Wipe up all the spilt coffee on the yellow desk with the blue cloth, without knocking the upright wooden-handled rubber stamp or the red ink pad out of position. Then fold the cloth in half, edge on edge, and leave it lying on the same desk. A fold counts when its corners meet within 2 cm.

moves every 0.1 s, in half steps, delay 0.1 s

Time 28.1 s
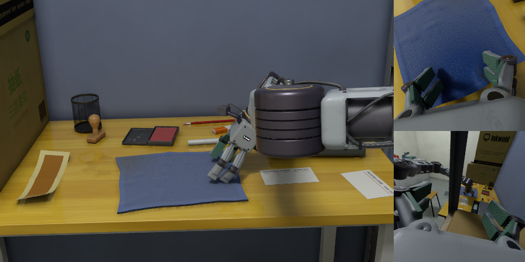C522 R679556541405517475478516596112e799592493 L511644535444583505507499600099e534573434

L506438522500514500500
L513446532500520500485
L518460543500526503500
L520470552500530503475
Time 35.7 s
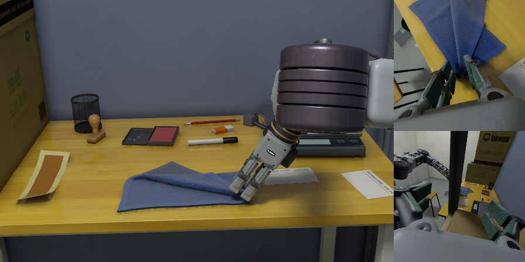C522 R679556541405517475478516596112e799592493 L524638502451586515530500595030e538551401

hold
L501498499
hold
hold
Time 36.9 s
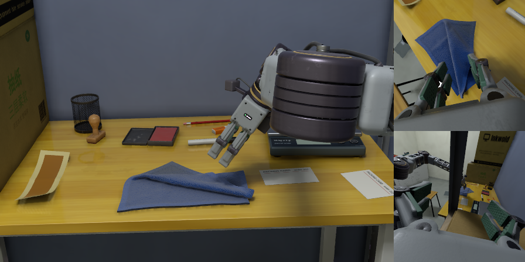C522 R679556541405517475478516596112e799592493 L512621516451584521539500592050e537553403

L437482573504518504503
L439494572503516506500
L440506571503516506503
L439512572504518504500
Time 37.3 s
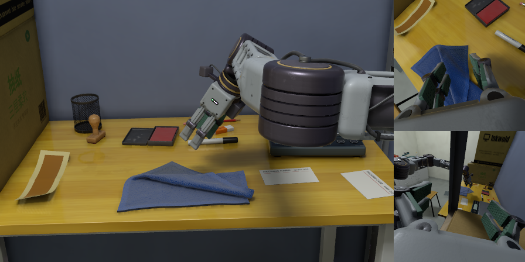C522 R679556541405517475478516596112e799592493 L498619532452583528551500586056e534559414

L439514572505518506500
L441516572505516506500
L444514567504514504500
L467506541503510503500
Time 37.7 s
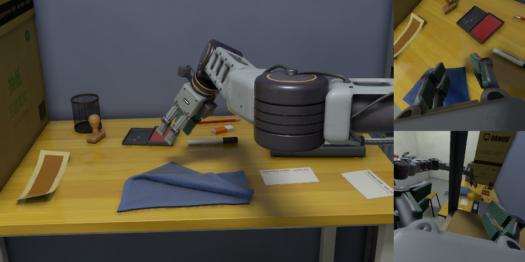C522 R679556541405517475478516596112e799592493 L484623548454581536561500579058e534567427

L490500512503504503503
hold
hold
hold
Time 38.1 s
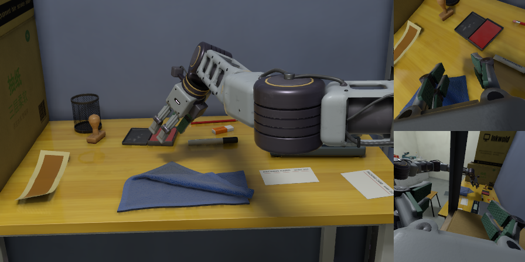C522 R679556541405517475478516596112e799592492 L481624552454581538564500577061e534569432

hold
hold
L503496497
hold
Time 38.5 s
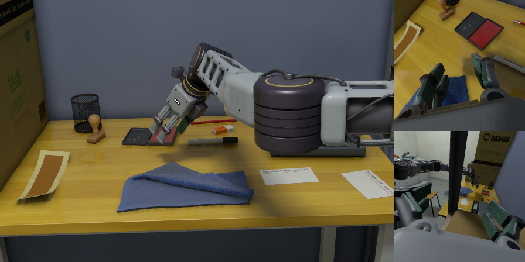C522 R679556541405517475478516596112e799592492 L481624552454580538563500577061e534569432

hold
hold
L503528497500500500472
L504560496500500500469
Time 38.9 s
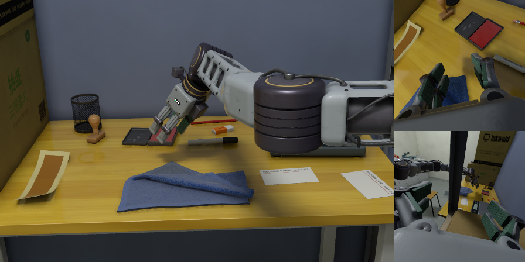C522 R679556541405517475478516596112e799592493 L481624552454580538563499577061e534569432

L503564497
L500548497
L503540497
L503534497
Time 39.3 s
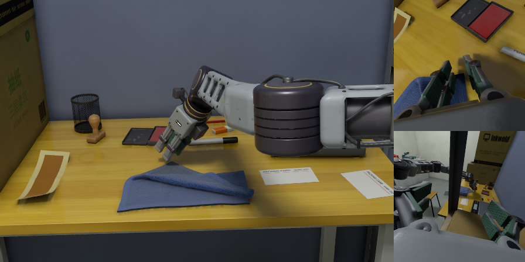C522 R679556541405517475478516596112e799592493 L481638551454581538563500577030e534572433

L501520499
hold
L501508499500500500470
hold
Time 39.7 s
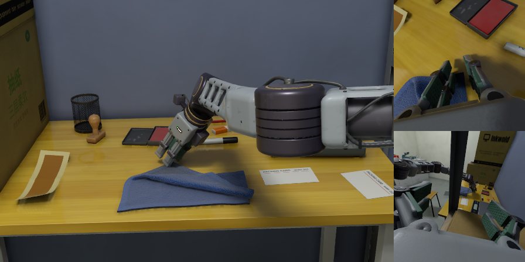C522 R679556541405517475478516596112e799592493 L481641551454580538563500577030e535573434

L501510499
hold
hold
hold
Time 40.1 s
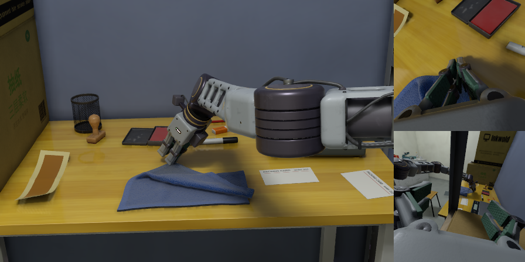C522 R679556541405517475478516596112e799592493 L481641551453580538563500578003e534573434

hold
hold
L501478489500498497500
L494448473500494497500
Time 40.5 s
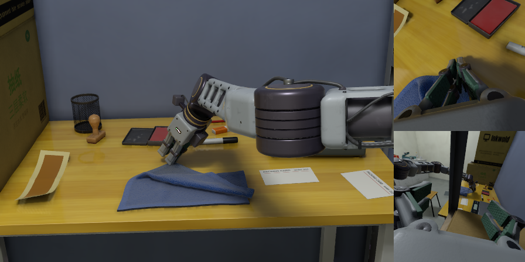C522 R679556541405517475478516596112e799592493 L481641551453580537563500578003e535573434

L485430454500488500500
L481432444500484500500
L476442435499480499500
L474450429499478499500
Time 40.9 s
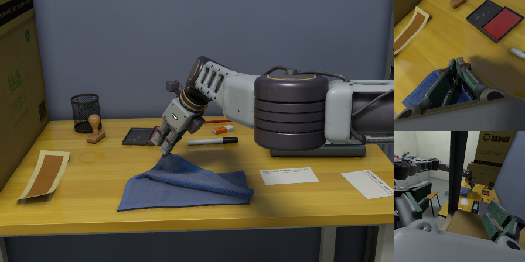C522 R679556541405517475478516596112e799592493 L477628541451580533555500583003e534567427

L472456428499476499500
L472458428500476500500e500486467
L471468426500476500500
L471482426499476499500
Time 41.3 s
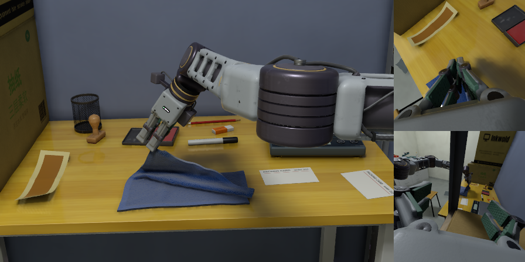C522 R679556541405517475478516596112e799592493 L471619525446581524540500592003e534561417

L470502425499474499500
L468518426500474500500
L467530428500474500500
L469530431500476500500
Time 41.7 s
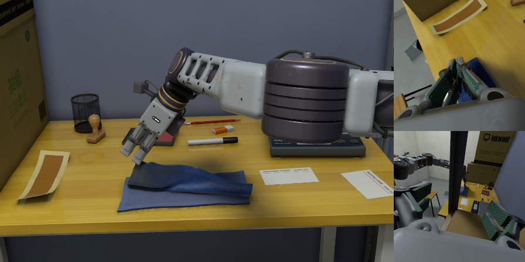C522 R679556541405517475478516596112e799592493 L463622509443581513522500598003e535557410

L482516457500486500500
L496502484
hold
L503496500
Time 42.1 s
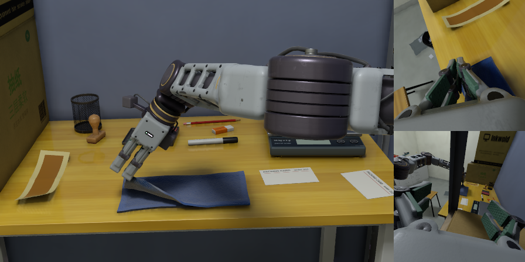C522 R679556541405517475478516596112e799592493 L460625502442581508513500599003e535555408

hold
hold
hold
L501494499500498500500
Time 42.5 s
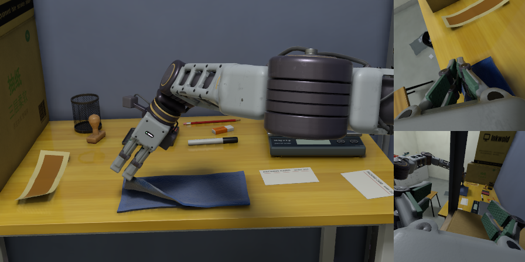C522 R679556541405517475478516596112e799592493 L460625502442581508513500599003e535555408

hold
hold
hold
hold
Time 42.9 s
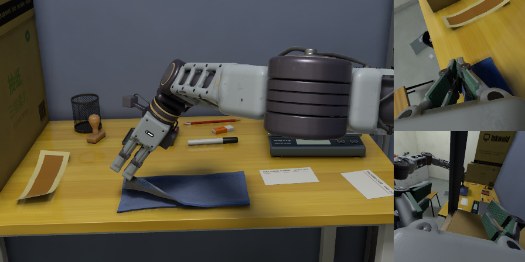C522 R679556541405517475478516596112e799592493 L460625502442581507513500599003e535555408

L490522483
L479548468
L479556471
L487546480
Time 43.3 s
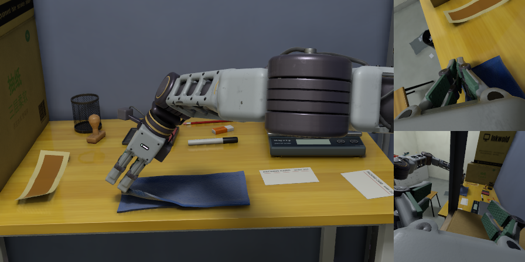C522 R679556541405517475478516596112e799592493 L457632498442581507513500599003e535555408

L495526488
L502504496500500500527
hold
L503494497
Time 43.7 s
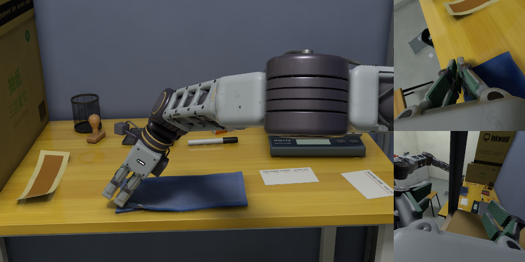C522 R679556541405517475478516596112e799592493 L456638497442581507513500599009e535556409

hold
hold
hold
hold
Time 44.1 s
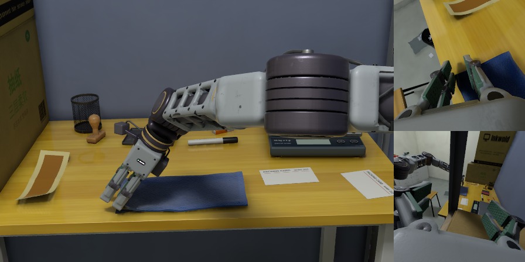C522 R679556541405517475478516596112e799592493 L456638496442581507513500599030e535556409

hold
L506462497501500501505
L514432498500502500516
L538424495499506499500e509484468
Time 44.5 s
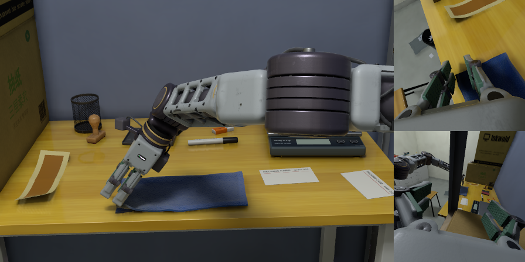C522 R679556541405517475478516596112e799592493 L456635496442581508513500599031e536555408

L565436495500512497514e512480460
L581442491500514497500e516474453
L590446489499514496517e519474453
L592446492499514496500e519478458
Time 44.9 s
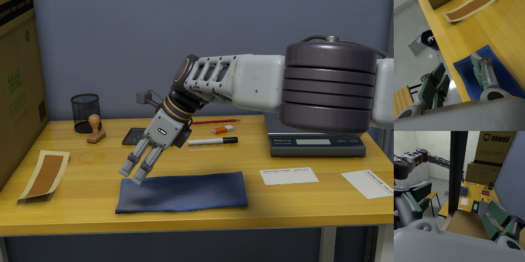C522 R679556541405517475478516596112e799592492 L468621495444582511520500598058e539549398

L592448492499516496517e520480460
L592446492499516496500e520482463
L594446490499514496516e520486466
L595446492499514496500
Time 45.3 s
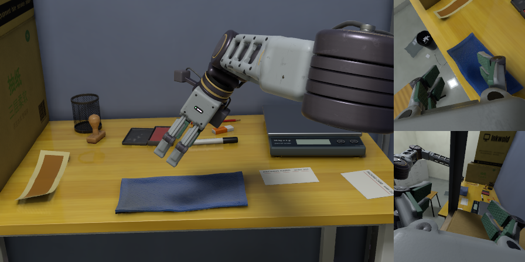C522 R679556541405517475478516596112e799592493 L490608494448584518532500595085e544544387

L587452491499514496500
L554468494
L520488498499504499500
hold
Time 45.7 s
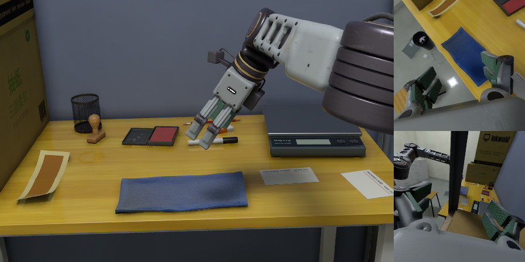C522 R679556541405517475478516596112e799592493 L505600493451584521539500592095e548541381

hold
hold
hold
hold
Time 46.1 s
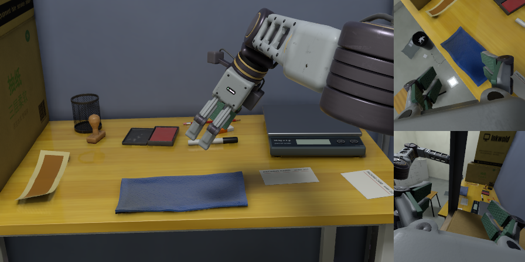C522 R679556541405517475478516596112e799592493 L505601493451585521540500592095e548541381

hold
hold
hold
hold
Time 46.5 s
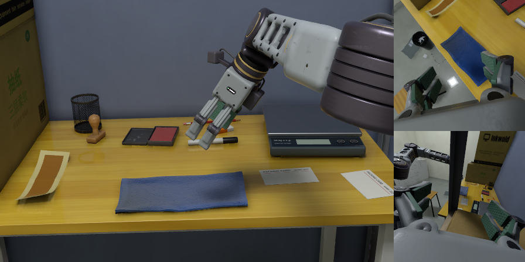C522 R679556541405517475478516596112e799592493 L505601493451585521540500592095e548541381

hold
hold
hold
hold
